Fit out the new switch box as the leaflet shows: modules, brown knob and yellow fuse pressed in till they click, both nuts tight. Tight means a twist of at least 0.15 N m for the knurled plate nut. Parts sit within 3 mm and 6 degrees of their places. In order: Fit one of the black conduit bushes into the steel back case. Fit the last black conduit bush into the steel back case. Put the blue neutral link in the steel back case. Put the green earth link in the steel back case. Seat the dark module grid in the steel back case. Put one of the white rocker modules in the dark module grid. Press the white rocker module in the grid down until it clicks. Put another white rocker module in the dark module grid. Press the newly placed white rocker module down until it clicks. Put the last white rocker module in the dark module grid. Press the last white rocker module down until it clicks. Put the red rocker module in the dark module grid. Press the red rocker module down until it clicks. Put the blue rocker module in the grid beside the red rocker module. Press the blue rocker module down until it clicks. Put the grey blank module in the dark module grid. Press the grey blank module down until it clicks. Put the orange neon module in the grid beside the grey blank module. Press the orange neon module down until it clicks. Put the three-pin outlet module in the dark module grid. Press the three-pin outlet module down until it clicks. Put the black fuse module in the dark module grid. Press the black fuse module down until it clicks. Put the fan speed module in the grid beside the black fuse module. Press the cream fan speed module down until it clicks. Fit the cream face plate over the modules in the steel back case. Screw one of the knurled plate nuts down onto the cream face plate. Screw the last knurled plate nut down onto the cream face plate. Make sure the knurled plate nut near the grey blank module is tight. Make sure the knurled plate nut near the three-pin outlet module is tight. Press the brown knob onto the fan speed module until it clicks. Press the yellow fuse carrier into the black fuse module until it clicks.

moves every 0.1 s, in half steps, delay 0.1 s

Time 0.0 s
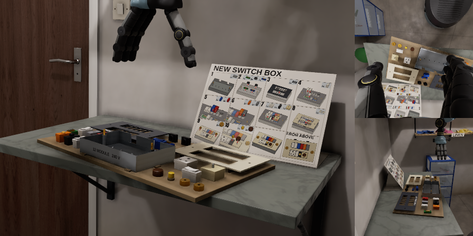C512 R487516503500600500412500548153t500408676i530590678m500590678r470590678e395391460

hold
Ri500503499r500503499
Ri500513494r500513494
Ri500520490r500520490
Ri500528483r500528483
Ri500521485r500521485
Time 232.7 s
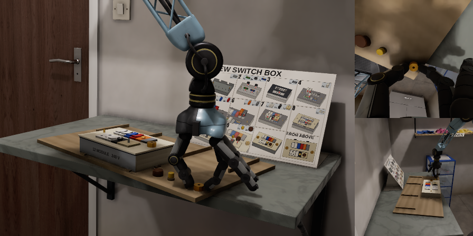C512 R515585483502600500597498475021t500477676i530621660m500521678r470624657e435431484

Rt500501499i500503497m500495498r500499501
R500504500t500505498i500501499m500491496r500495505
Rt500509497i500496503m500486494r500493506
Ri500493505r500493506
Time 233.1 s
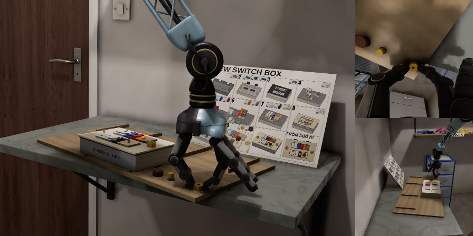C512 R515585483502600500597498475019t500477675i530619662m500519677r470622659e436431484

R500502500t500509497i500493505r500492506
R500494500i500496503m500488496r500492506
R500482500501498498500r500492506
R494466507501488498500t500509497i500501499r500492505
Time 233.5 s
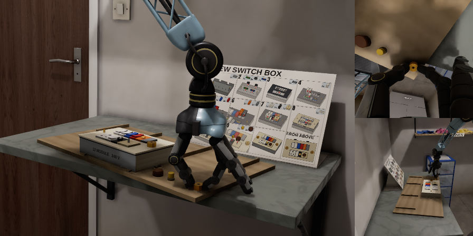C512 R515585483502600500597498475018t500477675i530607671m500518677r470613667e435431484

R488454513500474500500r500492505
R476452524498456499500
R469456535500440500500r500494503
R463460541499430502500
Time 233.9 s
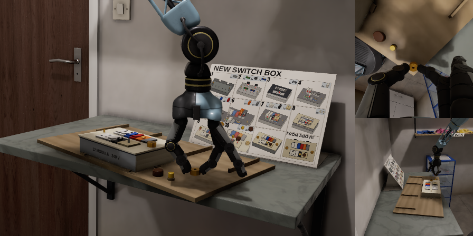C512 R512576487503600500600497499018t500477675i530604673m500518677r470604672e431424482

R461462541499426502500
R460462543500426500500r500496502
R460462543500426500500
R460466543499424502500r500496502
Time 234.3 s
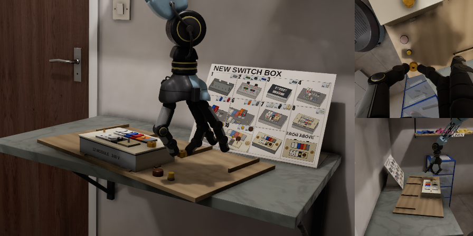C512 R504568496502600502586497551018t500477675i530603673m500518677r470599675e424416478

R460472543499424502500
R460480543499424502500
R460486543500426500500
R460496543500426500500
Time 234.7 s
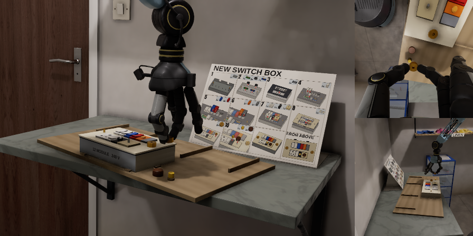C512 R495562505501600502545498589018t500477675i530603673m500518677r470596676e420410475

R460498543502424501500
R460500543501424502500
R461500541499426502500e503502482
R460500543500426500500
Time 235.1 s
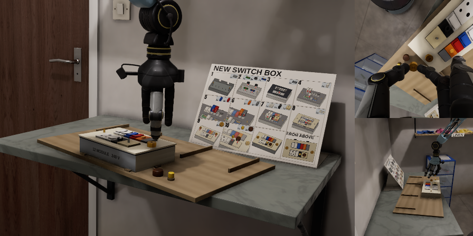C512 R487562513500600502491498600018t500477675i530603673m500518677r470596676e419409472

R460498543500424500500
R460498545500424500500
R460500545500426500500
R460502543502426501500
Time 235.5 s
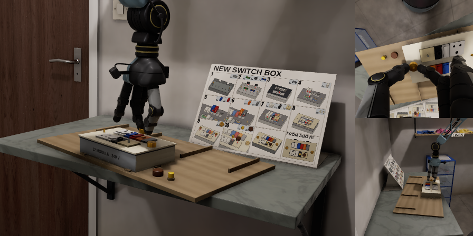C512 R479562523499600501440498580018t500477675i530603673m500518677r470596676e419409470

R460500543501426502500
R460500543499426502500
R460500543500424500500
R460500543502424501500
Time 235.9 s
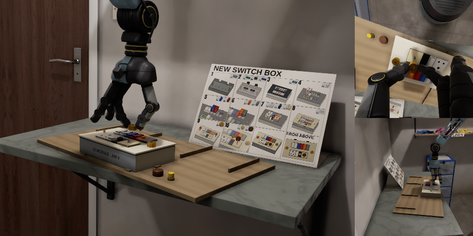C512 R470562532498600500407498536018t500477675i530603673m500518677r470596676e420410469

R460500543502426501500
R460502543500426500500
R460502545500426500500
R460502543502426501500
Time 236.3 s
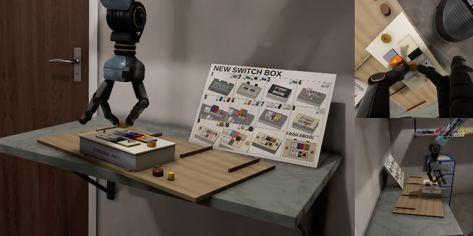C512 R462562541498600499402498481018t500477675i530603673m500518677r470596676e422412469

R461504541502424501500
R460506543500424500500
R460506545500426500500
R460506543500426500500
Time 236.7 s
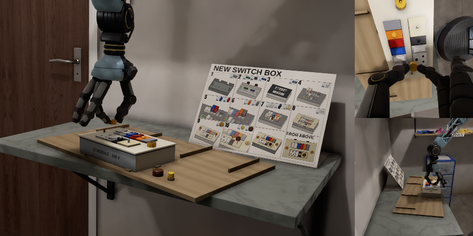C512 R453563550498600498427498432018t500477675i530603673m500518677r470596676e426416470

R462504539502428501500e521524506
R467506536502438501500e522526504
R475508528500452500500e525530499
R485510516500472500500e527532493
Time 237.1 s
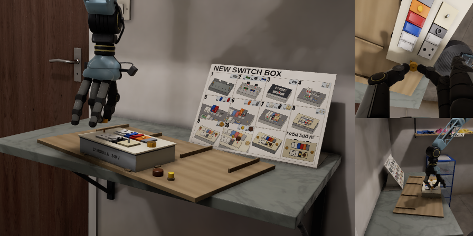C512 R446564558499600498467498405018t500477675i530603673m500518677r470596676e430420472

R492512506502486501500e524526490
R497510503e514516494
R498506501e506508500
Re502504501
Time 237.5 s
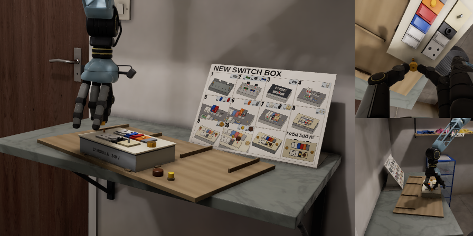C512 R445567559499600498477498403018t500477675i530603673m500518677r470596676e434426471

R500500500500500500500
hold
R500500500
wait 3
R502502499501500498500
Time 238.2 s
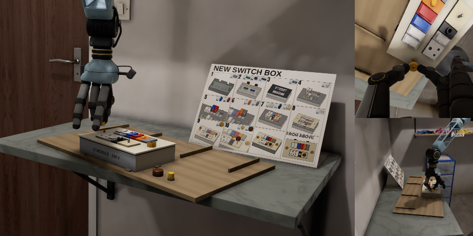C512 R444567559499600498477498403018t500477675i530603673m500518677r470596676e435426471

R505504497
R507504498503500497500
R509504498505500497500
R507504496505500497500
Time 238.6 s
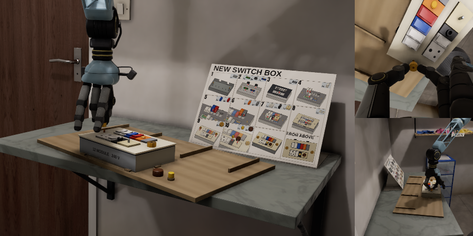C512 R446568559501600500477500403018t500477675i530603673m500518677r470596676e434426470

R507506496503502497500
R505508497t500510497m500489497r500498500
R502508499501500498500
R500510500
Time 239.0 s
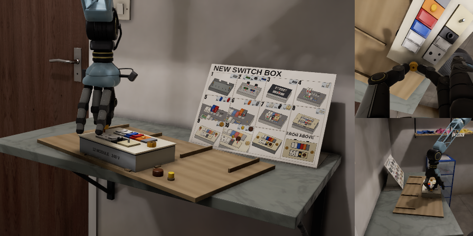C512 R447569558502600502476502403018t500478675i530603673m500519678r470594676e434425470

R500510500t500508497m500487495
R500510500
R501508498
hold
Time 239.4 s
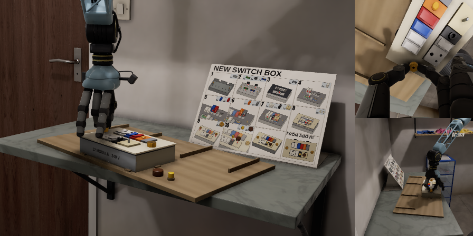C512 R447571559503600502477502403017t500478675i530603673m500519678r470594676e435426471

R500498500
hold
R500500500
hold
hold
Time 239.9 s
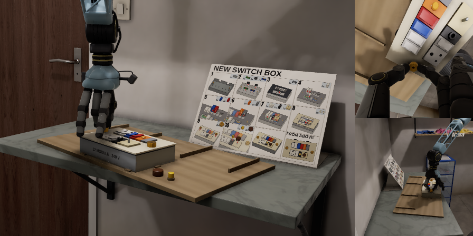C512 R447571559503600502477502403017t500478675i530603673m500518677r470594676e435426471

hold
R502500501497540503500
R502500501494582507500
R502502501494600507500
R502500501499600504500
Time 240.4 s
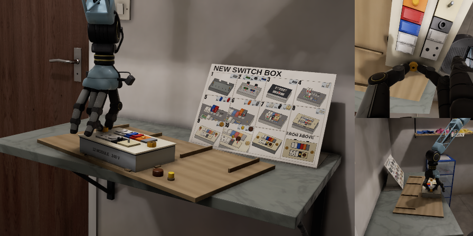C512 R447571559500600499443499418017t500478675i530603673m500518677r470594676e433425474

R500500500500600500500
R500500500500600500500e470474531
R500500500500600500500
R500500500500600500500
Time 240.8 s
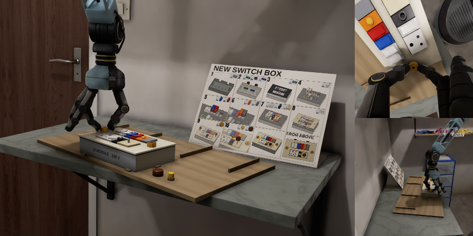C512 R447571559498600500403498478017t500478675i530603673m500519678r470594676e427419481

R500502500500602500500
R500502500500604500500
R500500500500604500500
R500500500500602500500
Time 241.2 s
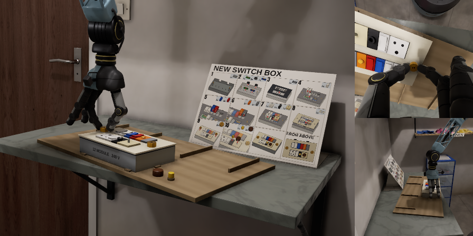C512 R447571559499600501414498551017t500478675i530603673m500519678r470594676e419414489

R500500500500602500500
R500500500500604500500
R500502500501606498500
R500502500501608498500
